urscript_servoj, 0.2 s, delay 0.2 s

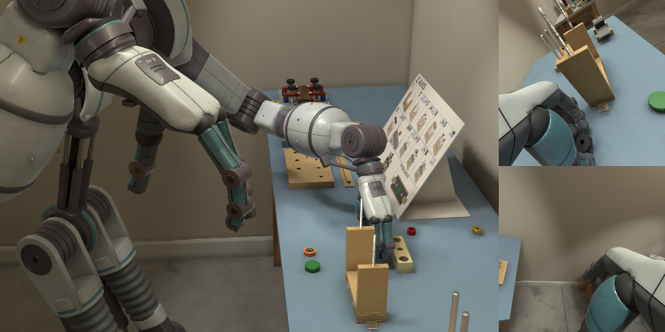R joints 32 70 34 117 69 -112 24, 470 -601 1352, 1 1 -100, 96 -26 1, 119, tips 21 -14 152, 30 130 154, 6 130 155. L joints 35 44 -34 109 61 -64 -22, 591 175 832, -1 0 -100, -54 84 1, 39, tips 21 -28 153, 34 -87 155, 9 -88 154. Torso joints 531. Base. Camera 742 -1220 1696, -28 86 -42, 96 29 -3
servoj([0.5623, 1.2151, 0.5971, 2.0349, 1.2018, -1.9580, 0.4234]) # right
rq_move(0) # right
set_thumb([0.021, -0.014, 0.152]) # right
set_index([0.030, 0.130, 0.154]) # right
set_middle([0.006, 0.130, 0.155]) # right
servoj([0.6041, 0.7702, -0.5847, 1.9026, 1.0643, -1.1142, -0.3802]) # left
rq_move(172) # left
set_thumb([0.021, -0.028, 0.153]) # left
set_index([0.034, -0.087, 0.155]) # left
set_middle([0.009, -0.088, 0.154]) # left
set_torso([0.531])
set_base([0.000, 0.000, 0.0000])

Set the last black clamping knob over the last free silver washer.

servoj([0.6008, 0.7679, -0.5867, 1.8970, 1.0609, -1.1085, -0.3841]) # left
rq_move(175) # left
set_thumb([0.021, -0.030, 0.153]) # left
set_index([0.034, -0.085, 0.155]) # left
set_middle([0.009, -0.087, 0.154]) # left
